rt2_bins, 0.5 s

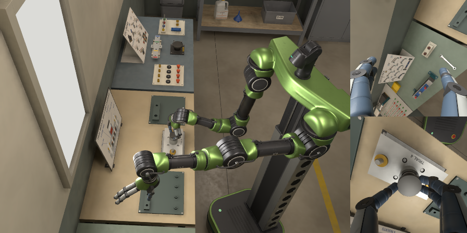R 455 -393 978, 2 2 -100, -21 98 2, 41, tips 0 -29 145, 12 29 146, -12 29 146. L 846 159 1351, 49 -4 -87, -87 -1 -49, 126, tips 0 75 145, 12 -74 147, -12 -74 147. Base. Camera 972 828 2561, -27 -63 -73, -93 35 4

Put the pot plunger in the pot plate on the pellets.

0 128 128 124 128 128 128 203 128 128 128 128 128 128 128 128 128 128 128 128 128 128 128 0 128 128 128 128 128 128 128 128 128 128 128 128
